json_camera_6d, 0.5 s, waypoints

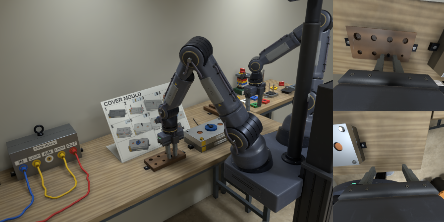R 455 -24 1432, 7 91 41, 83 -28 48, 77. L 25 198 1250, 7 91 41, 83 -28 47, 24. Base. Camera 732, -7 -91 -41
{"right": {"position": [0.455, -0.024, 1.432], "rotation": [-0.549, -0.306, 0.778, 0.833, -0.281, 0.477], "gripper": 0.077}, "left": {"position": [0.025, 0.198, 1.250], "rotation": [-0.546, -0.309, 0.779, 0.834, -0.283, 0.473], "gripper": 0.024}, "base": [0.000, 0.000, 0.000]}

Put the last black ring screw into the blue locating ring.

{"right": {"position": [0.455, -0.024, 1.432], "rotation": [-0.549, -0.307, 0.777, 0.833, -0.280, 0.478], "gripper": 0.077}, "left": {"position": [0.025, 0.191, 1.247], "rotation": [-0.546, -0.310, 0.778, 0.834, -0.283, 0.473], "gripper": 0.000}, "base": [0.000, 0.000, 0.000]}
